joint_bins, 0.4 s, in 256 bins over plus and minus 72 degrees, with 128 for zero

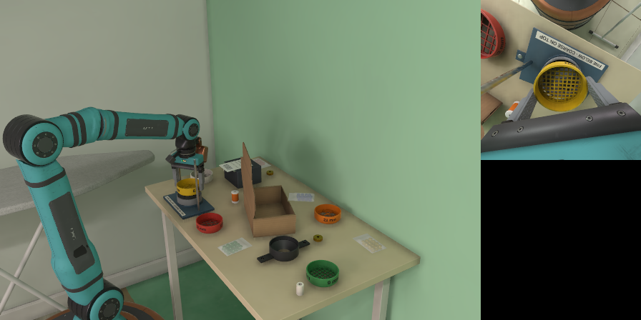R joints -13 -13 121 0 73 -18, 495 103 78, -1 -1 -100, -52 86 0, 91. Camera -273 -1287 870, 54 74 -41, 80 -60 -3

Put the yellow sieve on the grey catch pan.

128 128 128 128 128 127 196
